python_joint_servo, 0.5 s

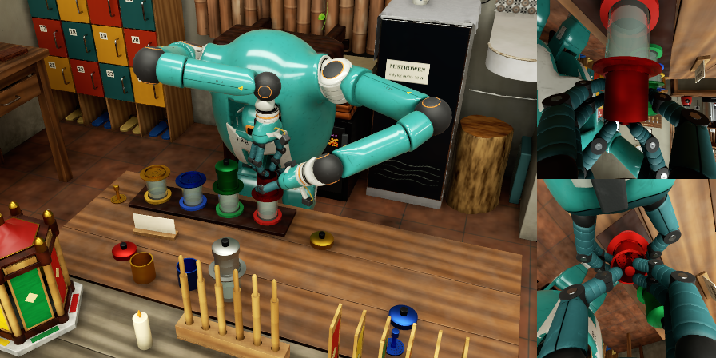R joints 135 26 -83 99 108 -82 131, 365 112 930, 1 0 -100, 86 -52 1, 13, tips 0 -14 144, 12 16 145, -12 15 146. L joints 87 84 -71 116 -33 58 2, 370 112 886, -35 -77 -54, 90 -43 1, 48, tips 0 33 145, 12 -33 146, -12 -32 147. Torso joints 384. Base. Camera 1580 525 1723, -80 -27 -54, -31 95 -2
right.servo_j([2.360, 0.454, -1.441, 1.726, 1.886, -1.426, 2.295])
right.gripper.move(0.013)
right.move_thumb(0.000, -0.014, 0.144)
right.move_index(0.012, 0.016, 0.145)
right.move_middle(-0.012, 0.015, 0.146)
left.servo_j([1.527, 1.461, -1.247, 2.027, -0.582, 1.005, 0.040])
left.gripper.move(0.048)
left.move_thumb(0.000, 0.033, 0.145)
left.move_index(0.012, -0.033, 0.146)
left.move_middle(-0.012, -0.032, 0.147)
torso.move(0.384)
base.move(0.000, 0.000, 0.000)

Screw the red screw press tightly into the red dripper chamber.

right.servo_j([2.281, 0.449, -1.354, 1.741, 1.814, -1.511, 1.217])
right.move_thumb(0.000, -0.015, 0.144)
right.move_index(0.012, 0.015, 0.145)
right.move_middle(-0.012, 0.015, 0.145)
left.servo_j([1.525, 1.461, -1.247, 2.027, -0.583, 1.002, 0.036])
left.gripper.move(0.034)
left.move_thumb(0.000, 0.003, 0.134)
left.move_index(0.012, -0.008, 0.139)
left.move_middle(-0.012, -0.007, 0.140)
